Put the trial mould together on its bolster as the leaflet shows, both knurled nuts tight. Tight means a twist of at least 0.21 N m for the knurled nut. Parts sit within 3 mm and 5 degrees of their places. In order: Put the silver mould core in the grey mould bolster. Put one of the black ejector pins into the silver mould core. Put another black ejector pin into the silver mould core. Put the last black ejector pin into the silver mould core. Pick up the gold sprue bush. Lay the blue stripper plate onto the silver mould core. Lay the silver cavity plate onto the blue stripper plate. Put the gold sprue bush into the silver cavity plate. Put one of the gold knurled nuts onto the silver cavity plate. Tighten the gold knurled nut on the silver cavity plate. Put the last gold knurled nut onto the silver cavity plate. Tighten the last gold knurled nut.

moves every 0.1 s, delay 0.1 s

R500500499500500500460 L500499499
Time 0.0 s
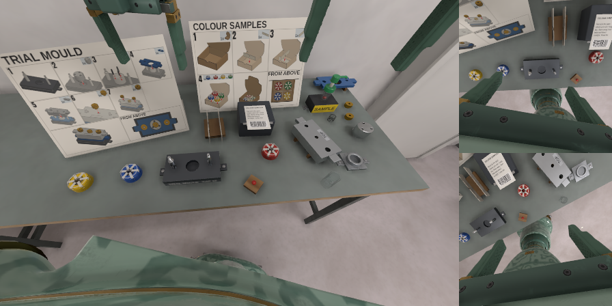C556 R543527306500600501598500479110e601489266 L466539329500600500598500479110e402502300

R506505503500503500500
R516513508500508500500
R526522513500513500500 L500500500
R533528516500516500500
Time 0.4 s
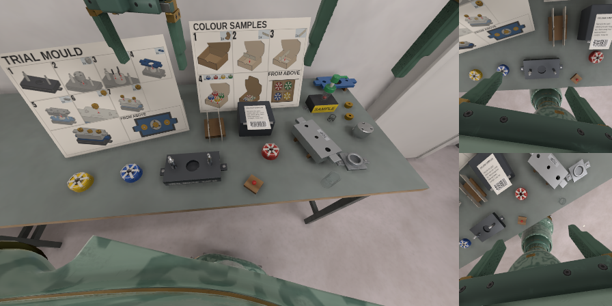C556 R549532309500600500595500469095e605493265 L466539329500600500598500479110e402502300

R536531518500518500500
R537531519500518500500
R537531519500518499500
R537531519500519499500
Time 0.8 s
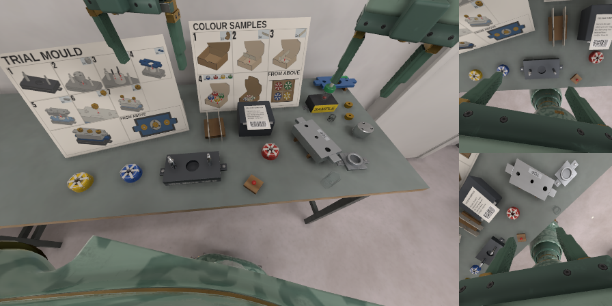C556 R565546318500600500583500444070e613502264 L466539329500600500598500479110e402502300

R537531519501519499500
R537531519501519500500
R537532519500518500500
R537532519500518499500
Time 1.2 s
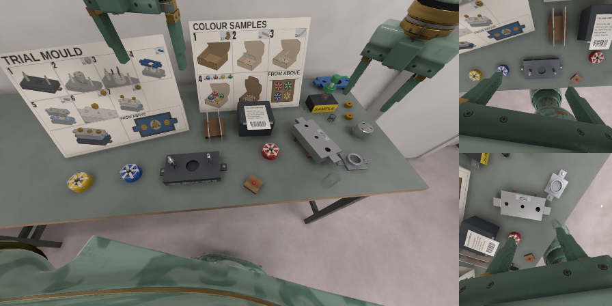C556 R581560326500600500564500423070e618511264 L466539329500600500598500479110e402502300

R537531519501518499500
R537531519501518499500
R537531519501519500500
R537531520501519500500
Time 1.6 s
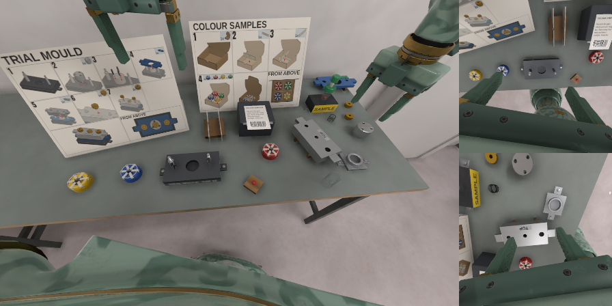C556 R598574334500600500540500408070e620519265 L466539329500600500598500479110e402502300

R537531520500518499500
R536531520500518499500
R536531520501518499500
R535530519501518499500
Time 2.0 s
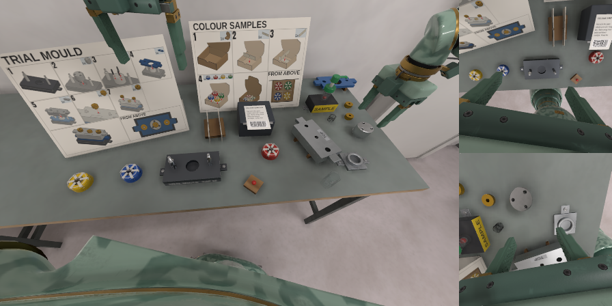C556 R614588343500600499513499401070e617528271 L466539329500600500598500479110e402502300

R529526516501515499500
R520520512501510499500
R511512507501506500500
hold
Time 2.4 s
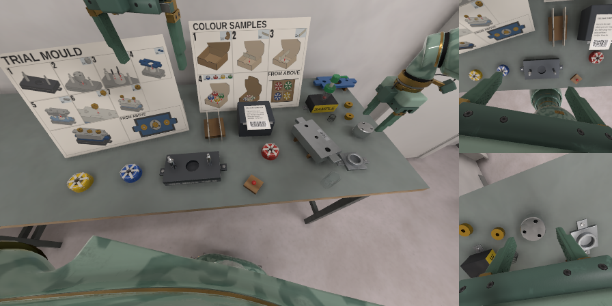C556 R624597348500600499496499400070e610535277 L466539329500600500598500479110e402502300

R500500501
hold
R499499500
hold
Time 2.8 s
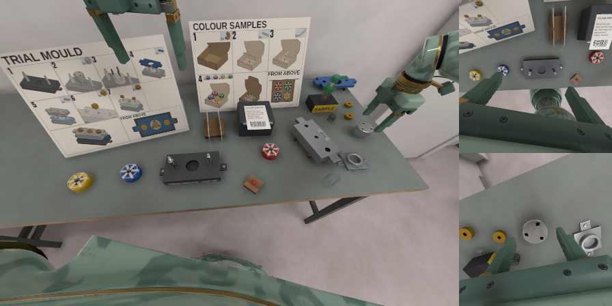C556 R624598348500600500496499400070e610535277 L466539329500600500598500479110e402502300

R500501500
R499509500
R498518500
R499520500
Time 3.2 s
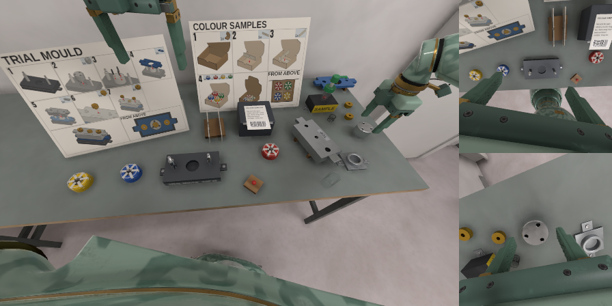C556 R623602348500600500496500400070e610537278 L466539329500600500598500479110e402502300

R500518500
R500514499
R500509499
R500504499
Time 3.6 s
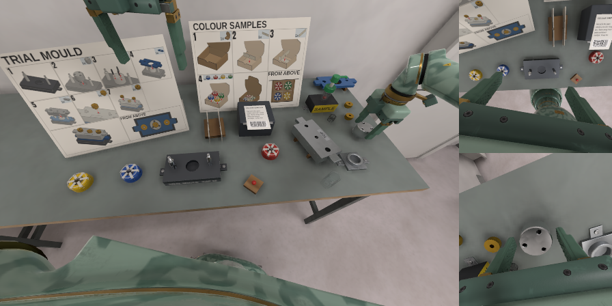C556 R623608348500600500496500400070e608541279 L466539329500600500598500479110e402502300

hold
hold
R500499500501500499460
R500499500501500499460
